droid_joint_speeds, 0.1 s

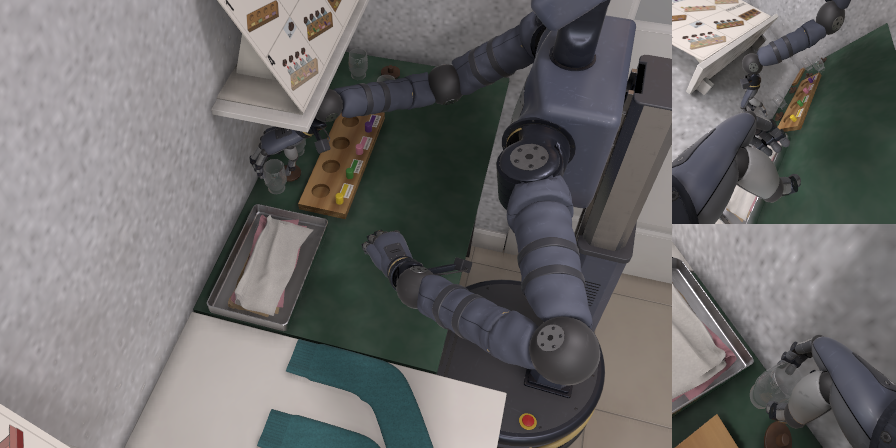R joints 45 1 -46 73 18 -59 19, 648 67 99, 16 8 -98, 87 46 18, 45, tips 15 16 124, 23 76 125, 6 75 125, -10 42 56, -22 42 51. L joints 80 111 -116 138 128 -19 -74, 299 270 157, 21 -27 -94, -57 74 -35, 40, tips 15 -19 124, 21 -74 125, 4 -74 126, -13 -75 122, -28 -77 110. Torso joints 757. Base. Camera 67 1087 1372, 24 -57 -79, -94 -33 -5

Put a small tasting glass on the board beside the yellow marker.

[-0.25, 0.10, 0.00, 0.51, -0.34, -0.31, 0.36, 0.68, 0.000, 0.000, 0.000, 0.000, 0.000, 0.000, 0.000, 0.000, 0.000, 0.000, 0.000, 0.000, 0.000, 0.000, 0.000, 0.01, 0.01, 0.00, 0.00, 0.01, -0.01, -0.01, 0.58, 0.000, 0.000, 0.000, 0.000, 0.000, 0.000, 0.000, 0.000, 0.000, 0.000, 0.000, 0.000, 0.000, 0.000, 0.000, -0.001, 0.000, 0.000, 0.00]
